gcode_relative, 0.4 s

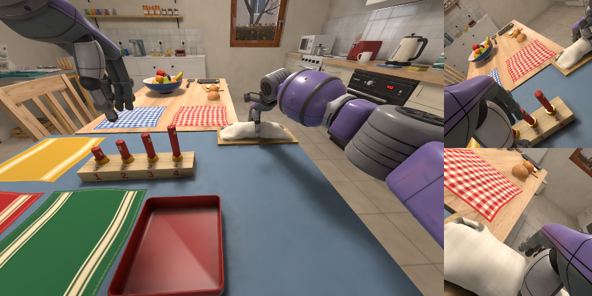R 792 -164 41, 1 -1 -100, 100 3 1, 96, tips 15 -12 123, 21 106 124, 4 107 126, -13 106 121. L 495 158 243, 0 0 -100, -100 -1 0, 30, tips 15 -24 124, 21 -69 125, 4 -70 125, -13 -70 122. Base. Camera 235 -4 335, 82 -4 -57, -5 -100 0

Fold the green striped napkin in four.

T1 G91 G1 X-0.1 Y-0.4 Z24.9
T2 G91 G1 X0.0 Y0.0 Z0.0 A0.0 B0.0 C0.0 S31.0
